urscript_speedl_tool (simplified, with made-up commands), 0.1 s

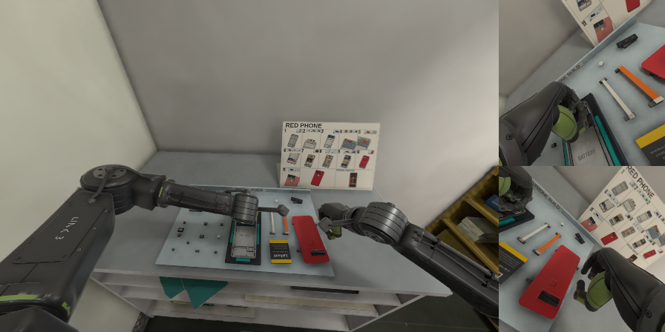R 241 488 300, -1 100 1, -7 -1 100, 5, tips 17 33 106, 18 61 108, 6 44 75, -10 40 66, -21 39 60. L 9 531 369, 0 100 0, -7 0 -100, 0, tips 18 -40 107, 19 -52 108, 6 -43 74, -10 -40 66, -22 -39 60. Base. Camera 558, 0 61 79, 100 0 0

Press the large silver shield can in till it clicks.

right: speedl(in_tool([0.000, 0.000, 0.000, 0.00, 0.00, 0.00]), a=5)
right: rq_move(242)
right: set_thumb([0.000, 0.000, 0.000])
right: set_index([0.000, 0.000, 0.000])
right: set_middle([0.000, 0.000, 0.000])
right: set_ring([0.000, 0.000, 0.000])
right: set_little([0.000, 0.000, 0.000])
left: speedl(in_tool([0.002, -0.001, 0.033, 0.00, 0.00, 0.00]), a=5)
left: rq_move(255)
left: set_thumb([0.005, -0.037, -0.018])
left: set_index([0.010, 0.030, -0.020])
left: set_middle([0.000, 0.001, -0.016])
left: set_ring([-0.001, 0.000, -0.015])
left: set_little([0.004, 0.000, -0.015])
set_base([0.000, 0.000, 0.00])
